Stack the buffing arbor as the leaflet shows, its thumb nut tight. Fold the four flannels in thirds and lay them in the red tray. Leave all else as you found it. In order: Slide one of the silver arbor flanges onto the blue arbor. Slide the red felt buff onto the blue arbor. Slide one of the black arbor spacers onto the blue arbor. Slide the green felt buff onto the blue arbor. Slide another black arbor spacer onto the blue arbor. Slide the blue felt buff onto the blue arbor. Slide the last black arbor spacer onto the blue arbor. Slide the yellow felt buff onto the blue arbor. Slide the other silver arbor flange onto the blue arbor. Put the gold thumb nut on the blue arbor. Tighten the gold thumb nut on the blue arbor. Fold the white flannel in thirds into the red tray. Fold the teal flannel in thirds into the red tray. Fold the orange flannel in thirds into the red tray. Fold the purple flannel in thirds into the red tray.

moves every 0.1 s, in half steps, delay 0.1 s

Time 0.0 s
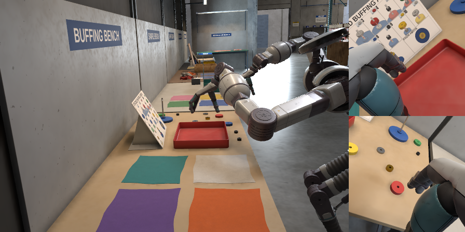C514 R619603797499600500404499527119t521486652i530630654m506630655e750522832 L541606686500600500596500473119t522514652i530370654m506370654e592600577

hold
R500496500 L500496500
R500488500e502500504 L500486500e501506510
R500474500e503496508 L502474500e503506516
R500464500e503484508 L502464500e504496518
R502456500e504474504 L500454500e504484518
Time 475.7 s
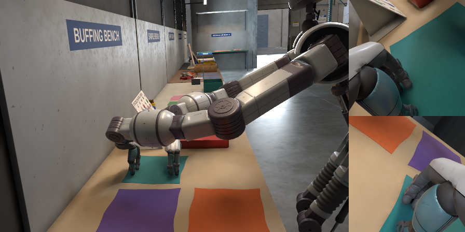C514 R493643570500600499489499401033t521531653i530584654m506585654e576580671 L448645577500600501489501401034t521469653i530415654m506415654e542574510

Rt500502500i500499500
R500510502t501506500i500497499m500498500 L498508500500500498500
Rt501508499i500496498m500497499
Rt500506499i500497499 L500508500500500500500
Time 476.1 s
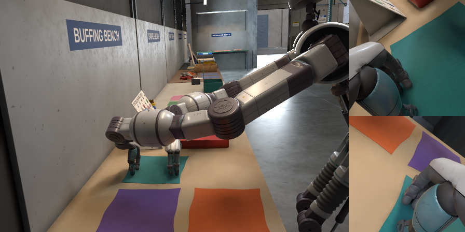C514 R494643570500600498489498401028t522535653i530582654m506583654e576580671 L448645577500600501489501401033t521469653i530415654m506415654e541573511

R498508500t501509498i500495499m500497499 Lt500497500i500502500m500502501
Rt501509498i500495499m500497500 Lt501493499i500504500m500501500
Lt501486497i500508498m500503499
R500508500t500502500i500498500m500498500 Lt502483496i500510498m500505499
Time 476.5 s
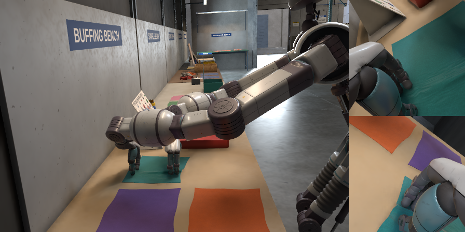C514 R493643570500600499489499401015t522543651i530577652m506580653e576580671 L448645577500600500489500401028t521466653i530418654m506416654e542574510

Rt499498501i500501501m500500501 L498508500t501490497i500506498m500504499
R500508502t499496502 Lt500499500i500501500m500501500
Rt499496502m500500501 Lt499513503i500492502m500496501
Rt500496501i500502501 L498508498i500490503m500495502
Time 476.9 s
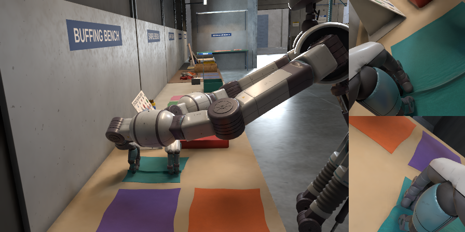C514 R493643570500600498489498401015t522543651i529576653m506579654e576580671 L448645577500600501489501401012t523455650i530425653m506421653e542574510

Lm500498502
Rt500494501i500503501m500501500 L500510500t499506502m500500502
Rt500496501i500504501 Lt499500501i500500501m500502501
R500512502 Lt500497500i500502500m500501500
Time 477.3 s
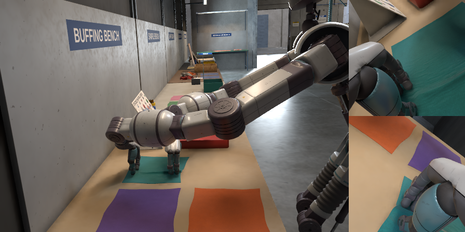C514 R493643570500600499489498401017t522541652i529577653m506579654e576580670 L448645577500600501489501401025t522465653i530419655m506419655e542574510

Rt500500501i500501500m500499500 Lt501489497i500507498m500503498
R498510502t500505499i500498500m500498500 L498510498t501484496i500511497m500505498
Rt501508498i500495499m500497499 Lt501488497i500508498m500504499
Ri500496499 Lt500495499i500503499
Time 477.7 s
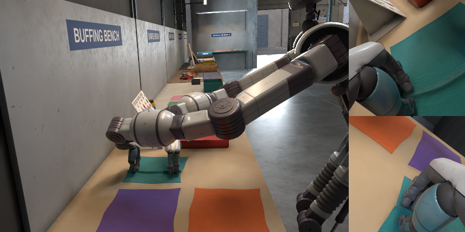C514 R493643570500600499489499401014t522543652i529577653m506578654e576580671 L448645577500600501489501401007t522453650i530427653m506423653e542574510

Rt501509497i500494498m500496499 L498506498t500496499i500503499m500502500
Ri500496499 L498508498i500502500
Rt500505499 Lt500499500
R500508502t500502500 Lt500502501i500499501m500499501
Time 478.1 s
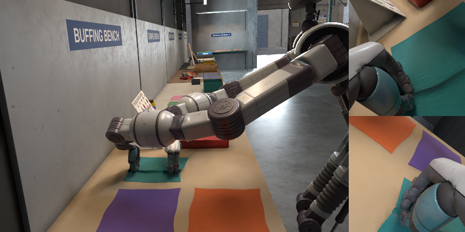C514 R493644570500600499489498401001t523551649i529571652m506574652e576580670 L448645577500600501489501401001t522449650i530430652m506426652e542574510

Rt500501501i500499501 Lt500503501i500498501
R500510500t500498501i500500501m500500501 L500510498t499504502i500497502
Rt499496501i500501501 Lt499505502i500496502
Rt499496501i500502501m500500501 Lt499505502
Rt499496501 Lt500504501i500497501m500499501
Rt499495502i500504502m500501501 Li500497501
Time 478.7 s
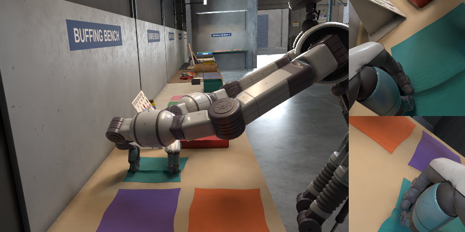C514 R493643570499600498489498401004t522547651i529571653m506573653e576580670 L448645577500600501489501401004t522453651i529430653m506426653e542574510

Rt499493502m500502501 L498510498t500505501i500496501
Rt499493502i501505502
Rt500492502i501505502m500502501
Rt500492502i501506502m500502501 Lt500502501i500498501
Rt500492502i500506502m500502501 Lt500500501i500499501m500500501
Ri500506502m500502501 Lt500499500
Rt500493502i500506502
Rt500500501i500500501m500497500 Lt500496499i500502499m500502499
R498510504t500505499i500497499m500498499 L498510500t501491497i500506498m500503499
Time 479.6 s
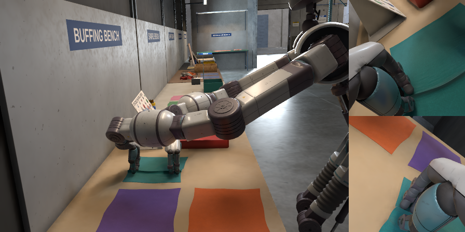C514 R493643570500600498489498401013t522541653i530574654m506576655e576580670 L448645577500600501489501401005t522453652i529429654m506426654e542574510

Rt501512496i500492497m500495498 L498508498t501488496i500508497m500504498
R498508502t501517495i500489497m500495498 L498506498m500503499
Ri500492498 Lt501490497
R500504500t501510497
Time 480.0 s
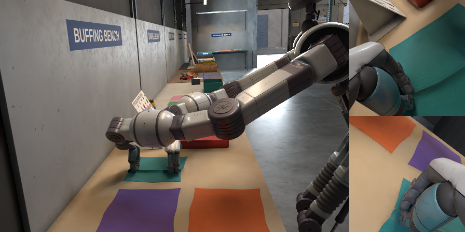C514 R493643570500600499489499401000t522550651i530568653m506571653e576580671 L448645577500600501489501401000t522450651i530431653m506430652e542574510

Rt501511497i499493498m500498500 Li500507498m500501500
Rt501511496 Lt501490497
R500506500m500498499 Li500508498m500501500
R500508500t502512496i500491497m500498500 Lm500501500
Lt501489496i499509497m500502500
hold
Rm500498499 Lt501488496
Li500509497
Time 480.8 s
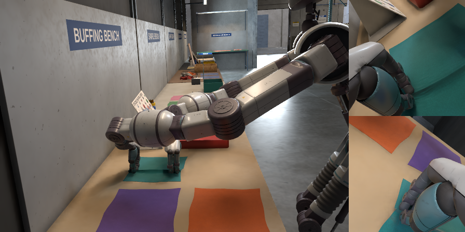C514 R493643570500600499489498401000t522551652i530567654m506566652e576580671 L448645577500600501489501401000t522449652i530430654m506432652e542574510

hold
Li500510497m500501500
hold
R500506500t501513496e498492504 L498506500m500502500
R500504500e493486507 L498504500t501487495
R500502500i499491497e493482507 L500502498
R500502500i499490496m500498499e496488506 L500500498i500510496m500501499
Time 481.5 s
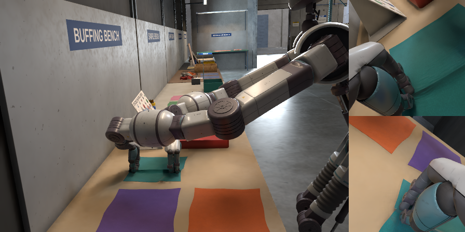C514 R493643570500600499489499401000t522552652i530568654m506566652e575578672 L448645577500600501489501401000t522449652i530431654m506434653e542574510

R500500500e498492504
R500498500t502513495i500489496 L500498500
R500494502 L500494500
R500492500 L500492500
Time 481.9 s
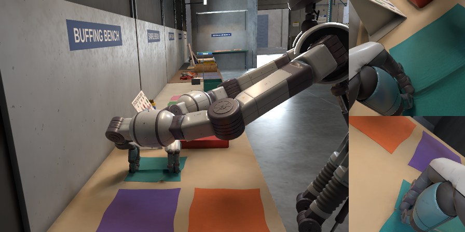C514 R493643570500600499490499401000t521552652i530568654m505566652e574577672 L447644577500600501489501401000t522449651i530431654m506434652e542574510

R500492500 L500492500
R500492500 L500490500
R500488500 L500490500
R500486500 L500488500
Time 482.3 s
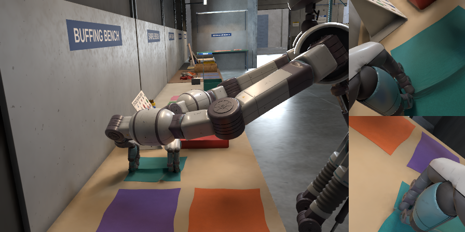C514 R493641570500600499489499401000t522552652i530568654m505566652e574576673 L447642577500600501489501401000t522449651i530431654m506434652e542573509

R500486500 L500486500
R500490500 L502488500
hold
Rm501497500 L500500500
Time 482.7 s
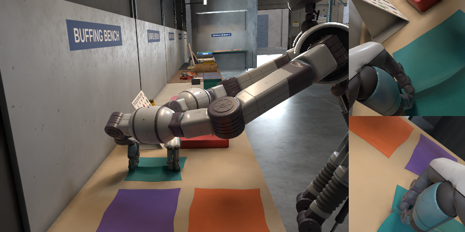C514 R493638570500600499490499401000t522552652i530568654m505566652e574575673 L448639577500600501489501401000t522449651i530431654m506434652e542572508

hold
R500500500
hold
Ri499489496
hold
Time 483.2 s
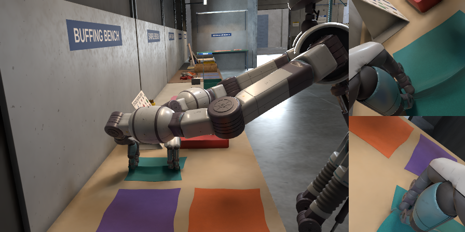C514 R493638570500600499490499401000t522552652i530568654m506565653e574575673 L447639577500600501489501401000t522449651i530431654m506434652e542572508

hold
R502496502t502514495 L500496502
R502488504 L502488504
R499478506 L501478506
R501472508 L501470506
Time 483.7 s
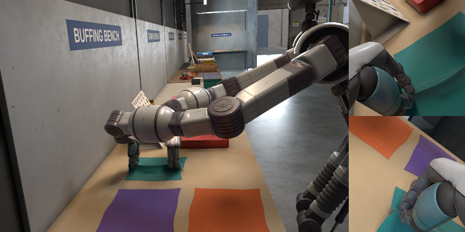C514 R493636570500600499490499401000t521551652i530567654m506565653e574574674 L448638577500600501489501401000t522449651i530431654m506434652e542572508

R501466510 L501464508
R501460512e496476520 L501460510
R501458512 L501458510
R503458512 L501458510
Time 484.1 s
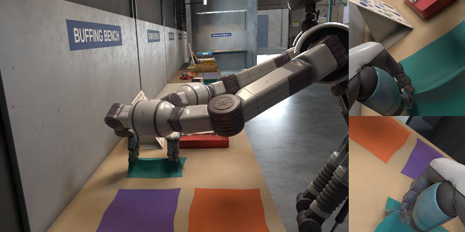C514 R494629573499600499490499401000t521551652i530567654m506565653e573571677 L448630579500600501489501401000t522449651i530431654m506434652e541570507

R505460512 L505460510
R503458512 L505458510
R505458510 L505456510e495480490
R507460511 L505458510e495478492
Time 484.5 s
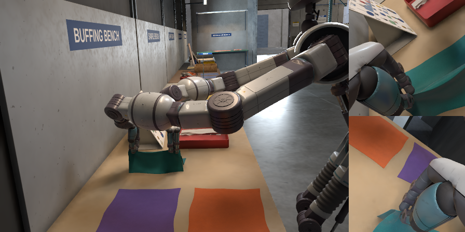C514 R494620575499600499490499401000t521551652i530567654m506565653e573567681 L449621581500600501489501401000t522449651i530431654m506434652e541567506

R507458511 L507458509
R507456511 L507458509
R509460509e498476518 L509460509
R509460509 L509460509
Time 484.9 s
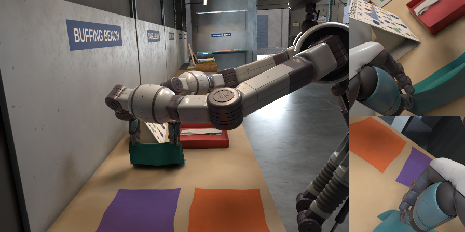C514 R496611577499600499490499401000t521551652i530567654m506565653e573563685 L450613583500600501489501401000t522449651i530431654m506434652e540563504

R509458511 L509458509
R511460511500502498500 L511460509
R511460509 L511460509
R513460509 L513458509
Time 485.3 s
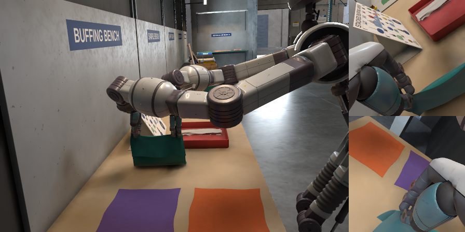C514 R498603579500600499489499401000t521551652i530567654m506565653e573559689 L452604585500600501489501401000t522449651i530431654m506434652e540561502

R515460511 L513458509
R515460511 L517460509
R519462512e502478520 L519464512
R521466514 L521466514
